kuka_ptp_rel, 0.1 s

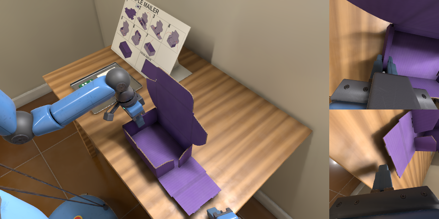R joints 38 6 88 44 -104 -9, 450 -313 29, 27 65 -71, 27 66 71, 0. L joints -16 4 106 3 -98 13, 474 88 54, 17 -11 -98, -7 -99 10, 13. Torso joints 657. Base. Camera 203 -388 774, 41 49 -77, 76 -64 0

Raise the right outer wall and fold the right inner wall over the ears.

R: PTP_REL {A1 -1.21, A2 -0.86, A3 0.66, A4 0.09, A5 1.00, A6 0.73}
R: GRIP(0.1)
L: GRIP(0.0)
